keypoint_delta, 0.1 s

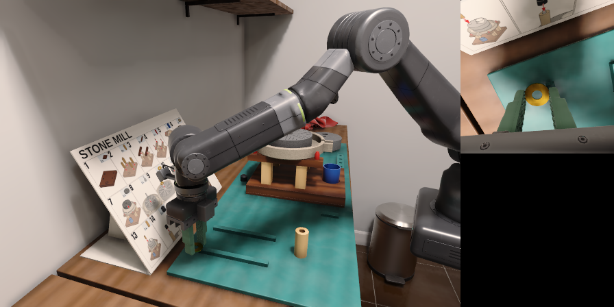R -83 409 537, 0 100 0, 55 0 84, 29. Camera 1258, -1 35 94, 100 2 0

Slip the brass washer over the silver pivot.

R525474535517500525485500477
